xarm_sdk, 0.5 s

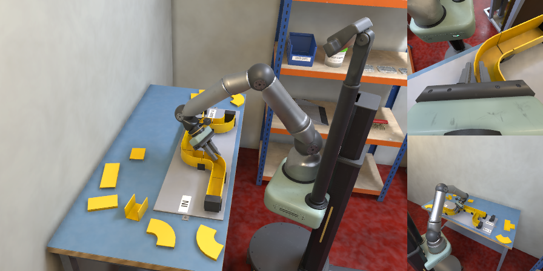R 362 204 59, -72 2 -69, 2 100 0, 18. Base. Camera -139 1255 980, 39 -72 -58, -87 -49 3
arm.set_servo_cartesian([361.6, 203.6, 58.6, 179.9, -46.4, 178.7])
arm.set_gripper_position(140)
base.move(0.0, 0.0, 0.0)

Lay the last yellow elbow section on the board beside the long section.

arm.set_servo_cartesian([369.2, 229.4, 113.7, 183.7, -43.3, 172.1])
arm.set_gripper_position(563)
base.move(-0.2, -0.1, 0.0)
